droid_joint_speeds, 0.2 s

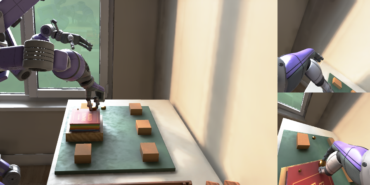R joints 145 54 -128 119 -110 36 -141, 500 -136 105, 0 0 -100, 79 61 0, 11, tips 15 28 125, 15 65 126, 7 43 74, -10 40 66. L joints 49 45 23 127 69 -79 73, 504 267 310, 39 -80 -45, -90 -44 0, 96, tips 15 12 123, 21 -106 124, 4 -106 125, -13 -107 122. Torso joints 377. Base. Camera 262 -1482 625, 30 90 -31, 95 -30 5

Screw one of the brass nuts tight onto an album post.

[-0.59, 0.06, 0.75, 0.28, -0.95, 1.06, 1.59, 1.00, 0.009, 0.071, -0.023, 0.013, -0.069, -0.024, 0.000, 0.000, -0.007, 0.000, 0.000, -0.010, -0.01, -0.01, 0.00, 0.01, 0.00, 0.00, 0.00, 0.00, 0.000, 0.000, 0.000, 0.000, 0.000, 0.000, 0.000, 0.000, 0.000, 0.000, 0.000, 0.000, 0.003, 0.000, 0.000, 0.00]
